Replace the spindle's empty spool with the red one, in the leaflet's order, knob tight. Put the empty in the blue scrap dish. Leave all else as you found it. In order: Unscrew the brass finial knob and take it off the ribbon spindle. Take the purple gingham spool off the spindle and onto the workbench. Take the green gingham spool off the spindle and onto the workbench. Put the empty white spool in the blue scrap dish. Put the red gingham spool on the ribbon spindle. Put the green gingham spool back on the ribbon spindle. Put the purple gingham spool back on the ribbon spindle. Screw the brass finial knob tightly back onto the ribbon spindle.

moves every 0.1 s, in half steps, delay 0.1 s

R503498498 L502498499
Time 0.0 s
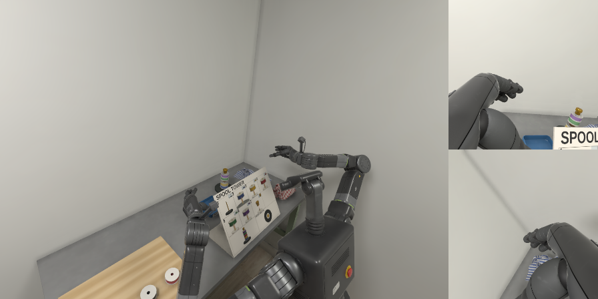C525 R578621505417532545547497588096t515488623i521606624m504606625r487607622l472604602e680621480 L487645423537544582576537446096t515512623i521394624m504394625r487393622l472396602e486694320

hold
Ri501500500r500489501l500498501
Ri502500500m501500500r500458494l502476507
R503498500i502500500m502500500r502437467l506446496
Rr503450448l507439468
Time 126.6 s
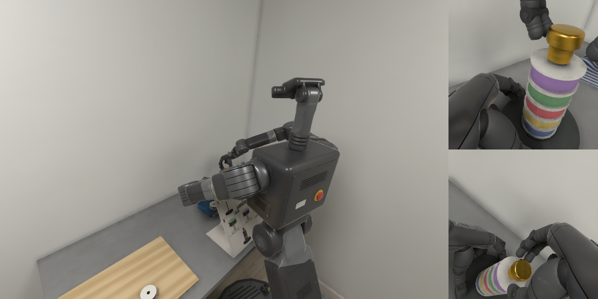C525 R513673540501600500415501552038t515520624i524573625m506573625r490541565l479539559e606594527 L507706538559574533542507409087t515503625i523401626m507401625r490460566l478461559e473642430

R500496503500472503500t500511500i500489500m500488500
Rt500511500i500489500m500489500 Lt494496500
R500498500500504500500t500503499i499500500m500499499 L500506497501498502500
R502500499499534498500t501510497i499500499m500497497r500500497l500501498e494520499
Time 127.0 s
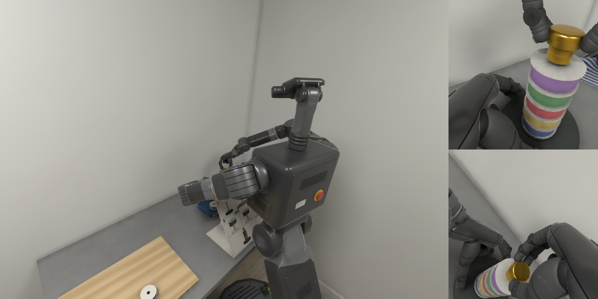C525 R513672540500600500409500542025t515526625i524565626m506567626r490540566l479539559e607592527 L507706538559574533542507410087t515503625i523401626m507401625r490460566l478461559e473642430

R502500499500566500500t501516495i499497498m500494496l501500497 Lt494497500
R500498500500592500500i499495498r500500497l501501497
R499498498501604502500t501515496i499492498m499490497r500500497l501501497e444520492 Lt495497499
R499498498500610500500r500500497 Lt495498499
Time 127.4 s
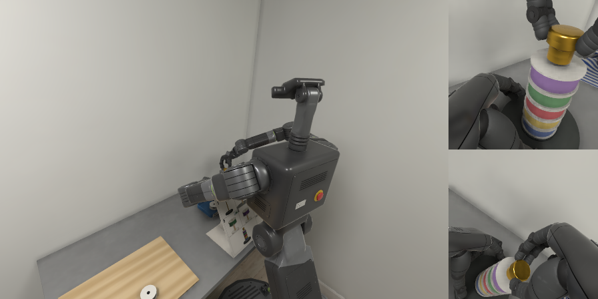C525 R513673540500600499442501582024t515528624i523566625m507568625r490540562l479540556e602597526 L507706538559574533543507410087t515503625i523401626m507401625r490460566l478461559e473643429

R500498500502612499500r500500497l500500498
R500498500502614499500r500500497l500500498e408524474 Lt495498500
R502498499502614499500 Lt495498500
R502498499500612500500r500501498l500501498e407524462
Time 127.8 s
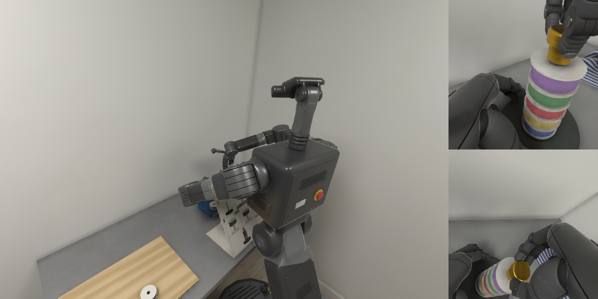C525 R512673541499600500514500599023t515528624i524566625m506567625r490540559l479540553e585601522 L507706538559574533543507410088t515504624i523401626m507401625r490460566l478461559e473643430

R503498498500612500500
R502498496499612498500 Lt495497500
R502498496499612498500r500501498l500501499
R502498496499588498500 Lt495496501
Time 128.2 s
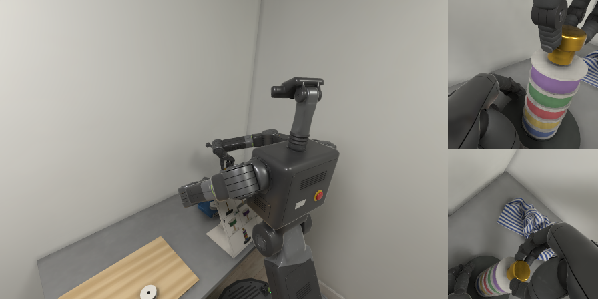C525 R513673541500600500578500562023t515528624i524566625m506567625r490541557l478541552e568607512 L507706538559574533543507410088t515505624i523401626m507401625r490460566l478461559e473643429

R504498495502548499500
Rr499502499 Lt495495501
hold
hold
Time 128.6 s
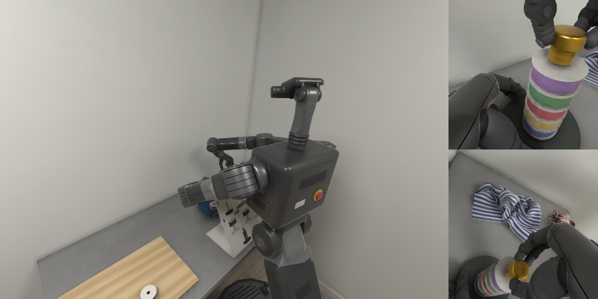C525 R513673541500600500590499544023t516528624i524566625m506567625r490543556l478542551e564609509 L507706538559574533543507410088t516504625i523401626m507401625r490460566l478461559e473643429

hold
R500498497498496501500t500513497i499494499m500493498
R500498497498488501500t500505499i500497499m500497499
R499498498498454501500t500499500i500500499m500501500e532484526 Lt494496500
R499500498500416500500i500501500
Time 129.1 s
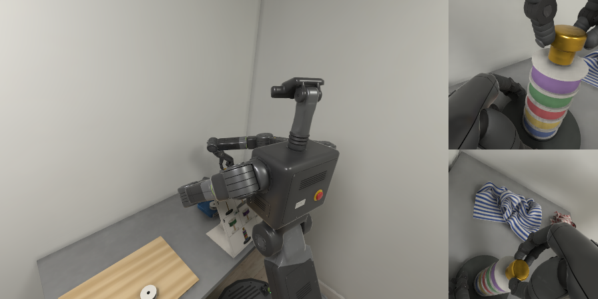C525 R513673540500600500581500559026t517527624i524568625m506568625r490543556l478542551e566608510 L507706538559574533543507410088t516504625i523401626m507401625r490460566l478461559e473643429

R502500499500392500500t499498500i499501500m500501500 Lt494497500
R502498499500388500500t499497500i500501500m500502500e584472549
R500498500498388501500t500495500i500503500m500504500
R500498500498390501500t499495500i500505500m500505500r500499502l500499501e586470538 Lt494498500
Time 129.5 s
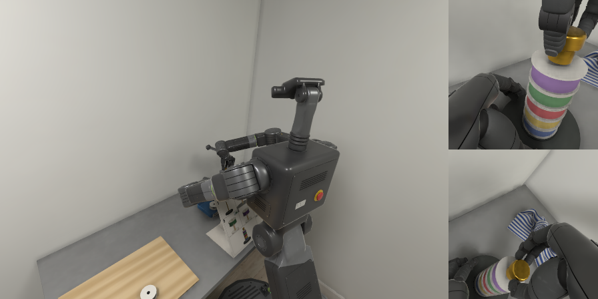C525 R512673540500600500528500596031t516524624i524570625m506571625r490543556l478542551e581603520 L507706538559574533543507410087t515504625i523401626m507401625r490460566l478461559e473642429

R502500499500390500500t499496500i500503500r500498506l501498505 L500506497
R503498498501390502500m501501500r500499504l500499504e590472527
R504498499500390503500r501497504l501498504
R503496500498392501500r500499505l501498503 Lt494498499
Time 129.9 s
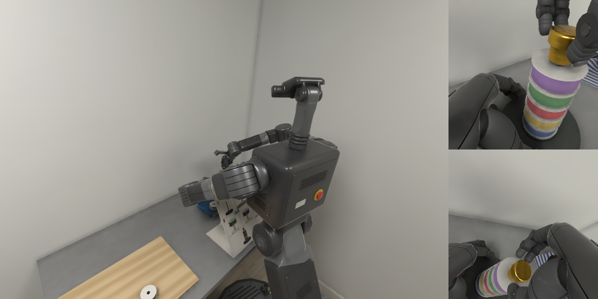C525 R513673540500600500456500590038t515521624i524573625m506574625r490541561l478540555e598598525 L507706538559574533543507410088t516504625i523401626m507401625r490460566l478461559e473642430

R501498502500398500500l501499503e557480510
R500496500498408501500r500501503e535466506 Lt495499499
R501496502500428503500t500505500i500495500m500495500r500500502l500501502
R500492503500456503500t500510500i500490500m500489500r500500501
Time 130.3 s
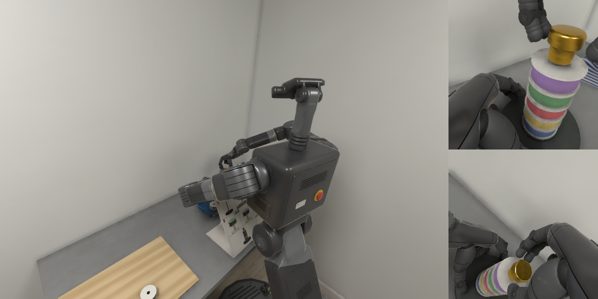C525 R513673540501600500412501548036t515521624i524572625m507573625r490540565l479539559e606593527 L507706538559574533543507410088t515504624i523401626m507401625r490460566l478461559e473643429

Rt500511500i500489500m500488500 Lt495498500
Rt500501500i499500500m500499499 Lt495497501
R499500498500518500500t501507498i499501499m499499498r500500498l500500499 Lt495496501
R502500499500550500500t501514495i499498498m499496496r500500497l501500497 Lt495496501
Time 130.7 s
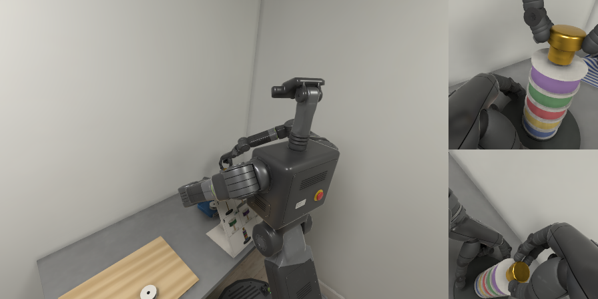C525 R513673540501600500412501547026t515526624i523566625m506567625r490540565l479539559e607592527 L507706538559574533543507410088t516504625i523401626m507401625r490460566l478461559e473643429

R499500498500578500500t501516495i499494498m499494497
R497498500501596502500t501516496i499492499m500491498r500500497l501501497
R497498500501606502500m500491498r500500497
R497498500500610500500i499493498l500500498e421520484
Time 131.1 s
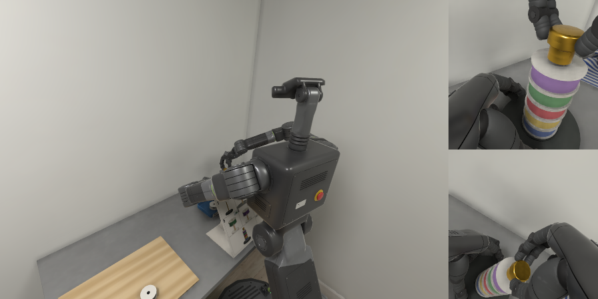C525 R513673540499600499457500590024t514527624i524565625m506567625r490540561l479540555e600597526 L507706538559574533543507410087t516503625i523401626m507401625r490460566l478461559e473643429

R500498500502612499500t503516496i499494498r500500497l500500498
R500498497502612499500
R500498497502612499500r500501497l500501498e406526465 Lt494498500
R500498497499612498500
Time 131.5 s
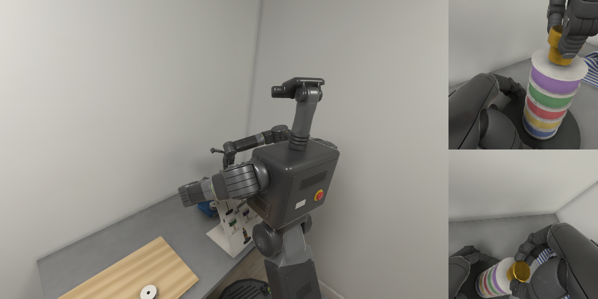C525 R513673541499600500521500598023t514527624i524565625m506567625r490540559l479540553e584602521 L507706538559574533543507410088t516504625i523401626m507401625r490460566l478461559e473643429

R500498497499612498500 Lt494498499
R500498497499612498500r500501498l500501498e409528446
R502498496500604500500t502512497i499495499m500494498r500501499l500501499
R501498494500568500500t501504499i500498499m500498499l501500500 Lt494498500
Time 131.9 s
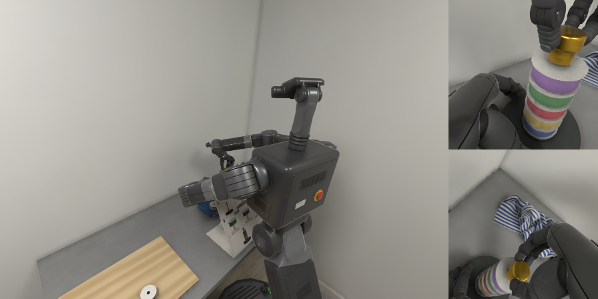C525 R513673541500600500581500559024t515528624i524566625m506567625r490541557l478541551e567607512 L507706538559574533543507410088t516504624i523401626m507401625r490460566l478461559e473643429

R501498494500520500500t500499500i500501500m500501500r500499501l500499501
R500498497500462500500t500498500
R500498497500420500500t499497500i499501500m500501500e556478541 Lt494497500
R502498499500396500500i500501500m500502500
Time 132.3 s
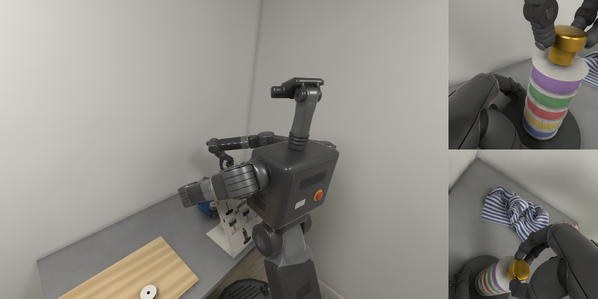C525 R513673541500600501567500575029t515525624i524568625m506570626r490540558l478541552e570606514 L507706538559574533543507410088t516504624i523401626m507401625r490460566l478461559e473643429

R502500499500390500500t500494500i500505500m500505500r500500501l501500501 Lt494497500
R502500499500390500500i500506500r500499503l500500503e584472542
R503498498500392500500i500504500r500501505l500499503
R502496499500392500500i500501500r500500504 Lt494497500
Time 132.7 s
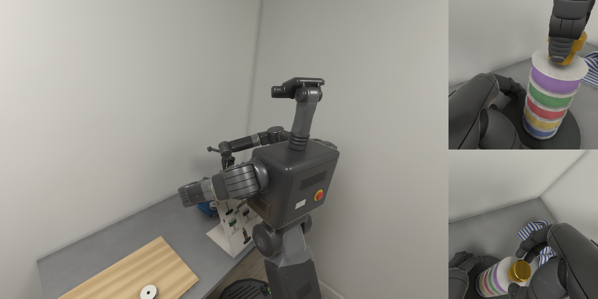C525 R512673540500600500509500600038t515521624i524574625m506574626r490540561l478540555e586601522 L507706538559574533543507410088t516504624i523401626m507401625r490460566l478461559e473642430

R502498499500392500500l500500502e586478525
R502498499500390500500r500500502 Lt494496500
R502498499498392501500r500500502l501500502
R503498500498400501500e557480510
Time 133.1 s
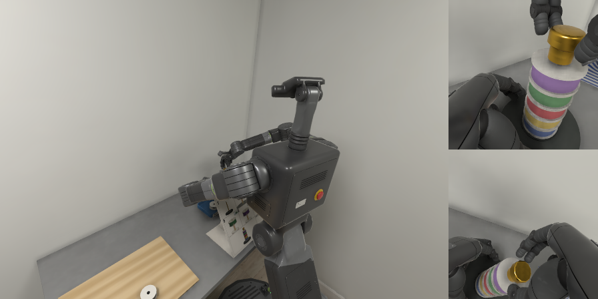C525 R513673540501600500440500580039t515520624i524573625m506574626r490540564l478540557e602597526 L507706538559574533543507410088t516504624i523401626m507401625r490460566l478461559e473642430

R501496502498410501500r500500502l500500502e535468506 Lt494496501
R500496503500430503500t500504500i500495500m500494500l500499502 Lt494495501
R498494504500458503500t500510500i500490500m500489500e507480500
Rt500511500i500488500m500488500
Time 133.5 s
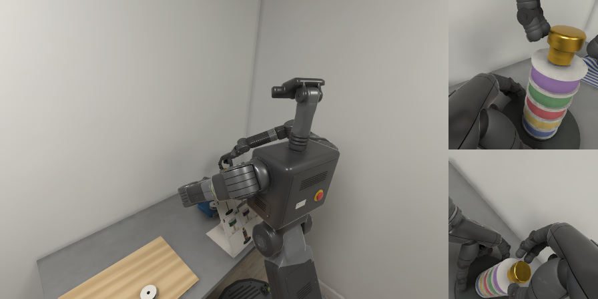C525 R513673540500600500410500543030t515524624i524569625m506569626r490540566l478539559e607592527 L507706538559574533543507410087t516504625i523401626m507401625r490460566l478461559e473643429

R500498500t500509500i500495500m500494499 Lt494496500
R500500497500516500500t500501500i500499500m500498499
R500500497500550500500t501507498i499497499m500495498r500500499
R500500500500578500500t502513496i499494498m500491497r500500497l501500498 Lt494497500
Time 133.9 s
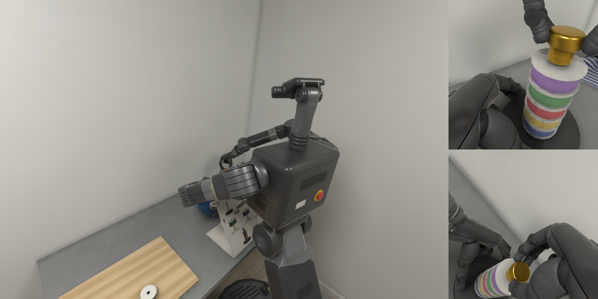C525 R513673540500600500415500552025t514525625i524565626m506567626r491540566l479539559e606593527 L507706538559574533543507410087t515504625i523401626m507401625r490460566l478461559e473643429

R500500500500598500500t502518495i499491497m500489496
R499498498500606500500t502517495r500500497l501501497
R500498497500610500500t502518495m499489496r500500497e421524484
R500498497502612499500i498492498l501500497 Lt494498500
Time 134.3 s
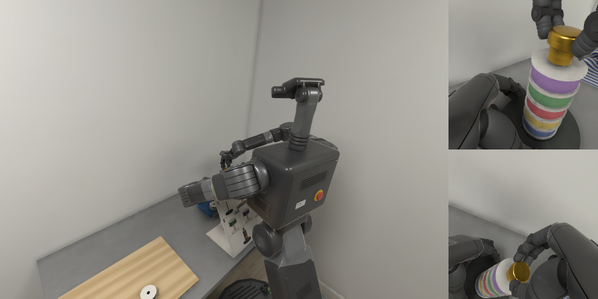C525 R513673541499600499466500594023t514527624i524563625m507566626r491540562l479540556e596598525 L507706538559574533543507410088t515504625i523401626m507401625r490460566l478461559e473643429

R500498497502612499500r499500497l500500498e406522471
R500498497500612497500 Lt494498499
R502498496499612498500r500501497l500500498
R501500494499612498500e410528453
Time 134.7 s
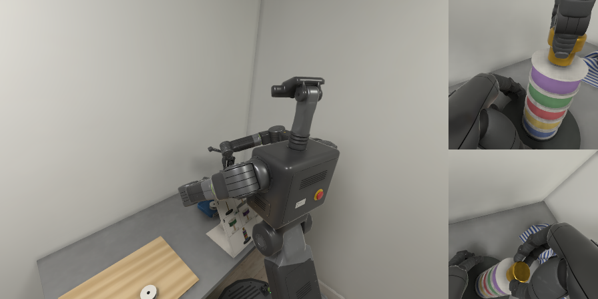C525 R513673541500600500539500592023t515527624i524564625m506565626r490540559l479540554e579603519 L507706538559574533543507410088t516504624i523401626m507401625r490460566l478461559e473642430

R501498494500612500500r500501498l500501498
R501498494500604500500
R500500493499570498500
R500500493497532500500r500501499l500501499
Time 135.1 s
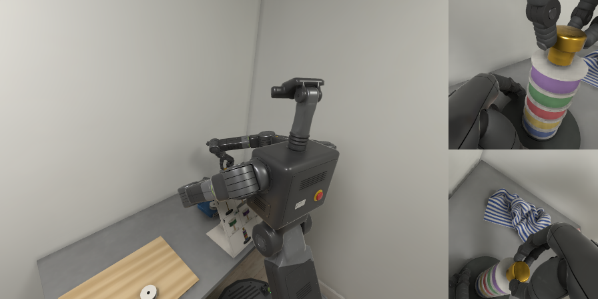C525 R513673541501600501588499548023t515527624i524564626m506566626r490541557l478541552e565608510 L507706538559574533543507410089t516505624i523401626m507401625r490460566l478461559e473643429

Lt494496501
hold
Ri498490497r499501499l500501499 Lt494495501
Rt500509498i499495499m500494498r500501500
R499500496498496501500t499500500i500499500m500500501r500499500l500499500
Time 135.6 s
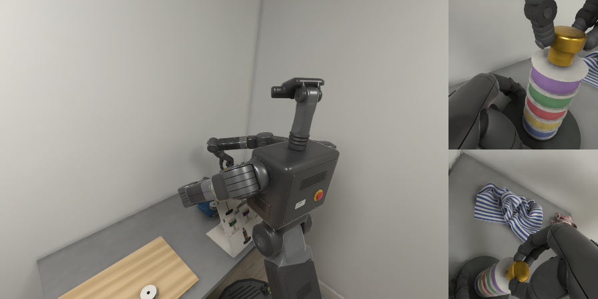C525 R513673541500600500588500547023t516527624i524564626m506565626r490542556l478542551e564608509 L507706538559574533543506410088t516504625i523401626m507401625r490460566l478461559e473643429

R499500496498472501500t500499500i500501500m500501500r500499501l500499501
R498500497498432501500t500498500i500501500m500501500e549484536
R498500497500396500500t500498499i500502499m500502499
R499498498500382500500t500497500i500501499m500502499e587466552 Lt493497500
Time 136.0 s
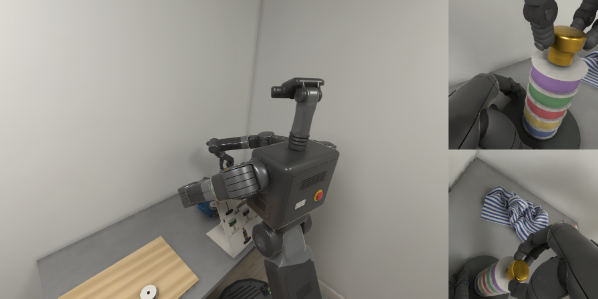C525 R513673540500600500572500569028t516525624i524568626m506568627r490542557l478541552e572605515 L507706538559574533543507410087t516504625i523401626m507401625r490460566l478461559e473643429

R502498499500380500500t500494500i499508499m500507499r500500502l501500501
R502498499498378501500t499496501m501507499r500499506l500500503e598464544
R502498499498378501500i499504500m501504499l501499503
R502498499500378500500m501500500r500499503l501497504e596474528 Lt493497499
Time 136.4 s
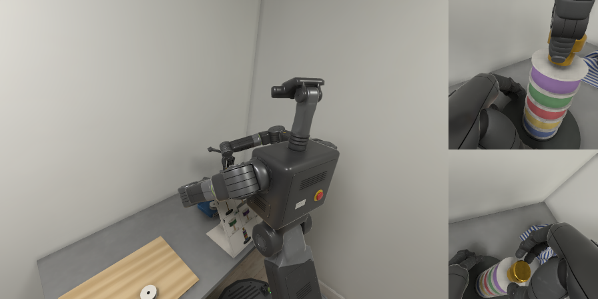C525 R512673540500600500499500600040t515520625i524575625m506575625r490541561l478541554e590599524 L507706538559574533543507410088t516504625i523401626m507401625r490460566l478461559e473643429

R502498499500378500500i500499500m500498500r500500502l501498503
R502498499500378500500r500500502l501499503e578472514 Lt494498499
R503498500498398501500t500507499i500496500m500496500r500500503l500501503e553468508 Lt494498500
R500494503500440503500t500513499i500490500m500491500
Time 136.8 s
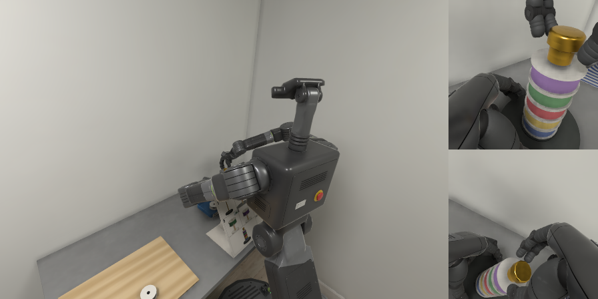C525 R513673540501600500422501563037t515521625i523573625m506573625r490540564l479539558e604594527 L507706538559574533543507410088t515504624i523401626m507401625r490460566l478461559e473643429

R500494503500476503500t500512500i500489500m500488500 Lt494497500
Rt500501500i500500499m500499500
R500500500500520500500t501514495i499498498m500496497r500500499l500500499e497518500 Lt494496500
R500500500500562500500t503527489i499492496m499490494r500500497l501500497
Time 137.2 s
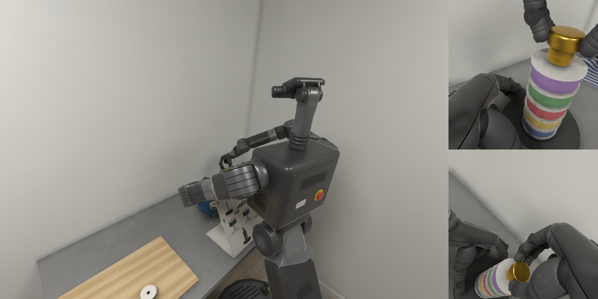C525 R513673540500600500416500554026t515526625i524566625m507568626r490540566l478539559e606594527 L507706538559574533543507410088t515504624i523401626m507401625r490460566l478461559e473643429

R500500500500596500500t503533486i498487496m499486493
R498498501501612502500t503530487m499486494r500500497l501501497 Lt494496501
R497498502500614500500t503531487i498485496m499484494r500500497 Lt494495501
R498496501502616499500l500500498e406524475
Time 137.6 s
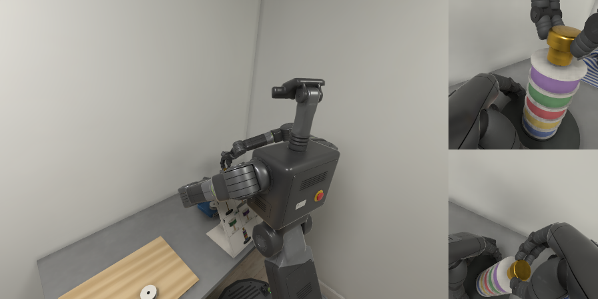C525 R513673540500600499462500592022t515529623i523566624m506567624r490540562l479540556e596600525 L507706538559574533543507410088t515504625i523401626m507401625r490460566l478461559e473643429

R500498500502612499500r500500497l500500498
R500498500502606499500l500500498e409518466 Lt494496500
R502498499500598500500e418512464
R502498499500588500500r500501498l500501498 Lt494496500
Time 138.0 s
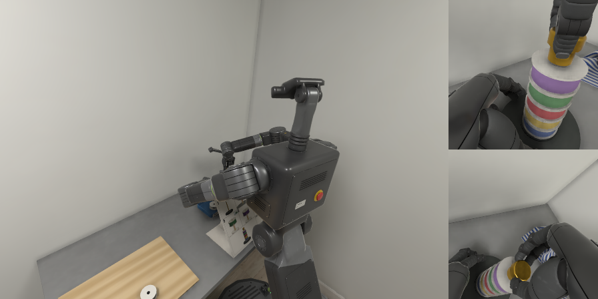C525 R512673540499600500540500592022t515529624i523565624m505567624r490540559l479540553e579604519 L507706538559574533543506410088t516504625i523401626m507401625r490460566l478461559e473643429

R503498498499578498500
R503498498499568498500
R502498496499556498500r499501499l500501499 Lt494496500
R502498496500544500500
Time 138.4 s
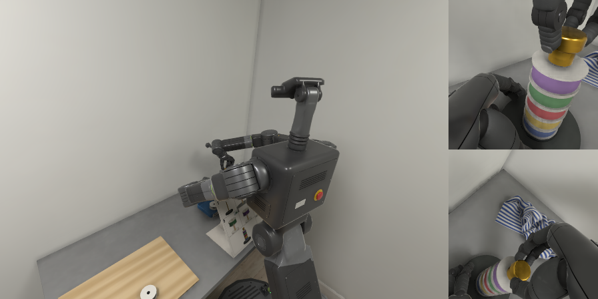C525 R513673541500600500575500567022t515529624i523565625m505567625r490541557l478541552e569607512 L507706538559574533543506410088t516504625i523401626m507401625r490460566l478461559e473643429

R502498496500530500500 Lt494496500
Rr500501499
hold
hold
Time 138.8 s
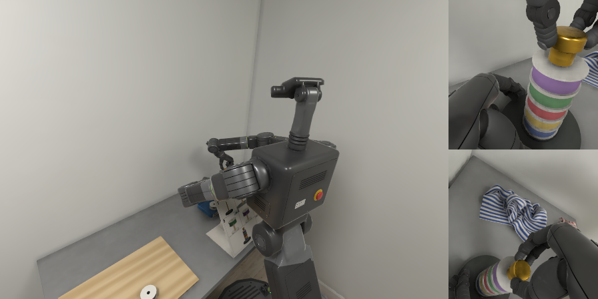C525 R513673541500600500585500552022t514530623i524565625m505567625r490542556l478542551e566608510 L507706538559574533543506410088t516505624i523401626m507401625r490460566l478461559e473643429

hold
Rt502518495i499492498m501491497
R502498496500488500500t500502500i500499500m500499500
R500498497500450500500t500499500i500501500m500501500e538484527
R500498497500408500500t499498500i499501500m499501500
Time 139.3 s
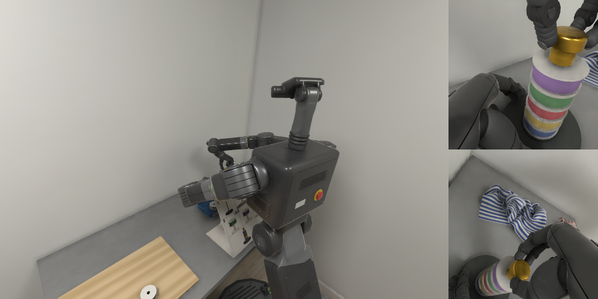C525 R513673541500600500579499561025t516528624i524568625m505569625r490542556l478542551e568607512 L507706538559574533543507410088t516504624i523401626m507401625r490460566l478461559e473643429

R502498499498382501500i499501500m500502500e586464555
R502498499498382501500t500505500i499498500m501498500r500498510l501497508
R502498499500412500500t502518495i499491498m501491497r500498508l501497507
R502498499500450500500t503530489i498485496m500485495r500500503l501499503
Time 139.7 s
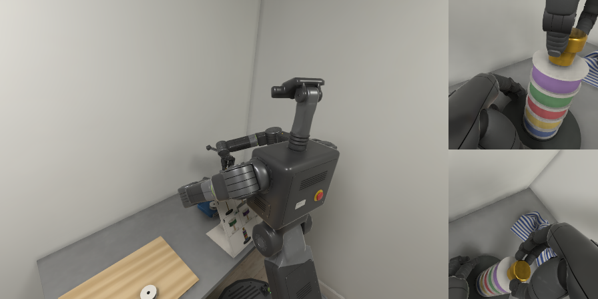C525 R513673540500600500524500597025t515528624i523568625m505569625r490540561l479540555e583602521 L507706538559574533543507410088t516504625i523401626m507401625r490460566l478461559e473643429

R502500499500480500500t502533486i498484495m500484493r500500497l501500498
R500498500i498484495m500484493r500500497
R500498500500504500500t500532486r500500497l500500498
R500498500500516500500l500500498 Lt493496500
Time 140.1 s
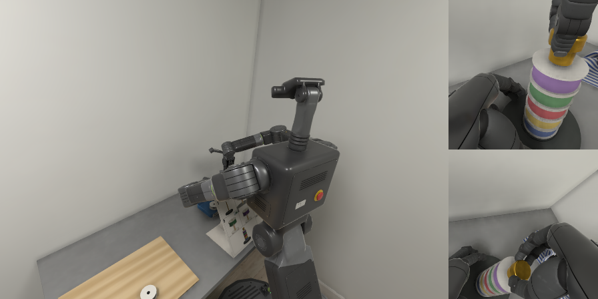C525 R513673540500600500510500600021t518531624i523566625m505568625r490540561l479539555e585601522 L507706538559574533543507410088t516504625i523401626m507401625r490460566l478461559e473643429

R500498500500544500500t499532486r500501497l500501498e466504485
R502500499501570502500t499529488i499486496m500486495l500501498
R503500500500582500500t500524491i499490497m500487496r500501498l500501498
R504500499500582500500t504527489i498489496m500484494r500501498
